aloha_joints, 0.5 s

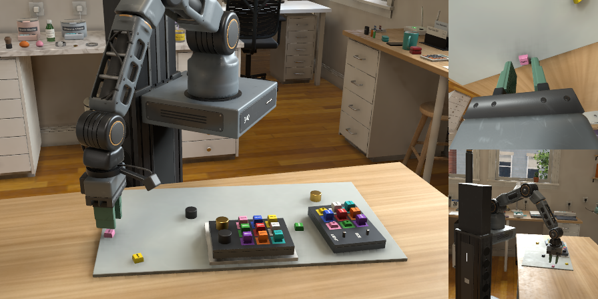R joints 89 56 88 0 36 -107, 68 -505 851, 0 1 -100, 31 -95 0, 30. Torso joints 572. Base. Camera 664 -1268 1392, -38 84 -38, 91 41 1
[1.556, 0.970, 1.541, 0.008, 0.635, -1.875, 0.32, 0.572, 0.000, 0.000, 0.000]

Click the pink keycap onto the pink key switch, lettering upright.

[1.558, 0.994, 1.529, -0.003, 0.620, -1.864, 0.32, 0.572, 0.000, 0.000, 0.000]
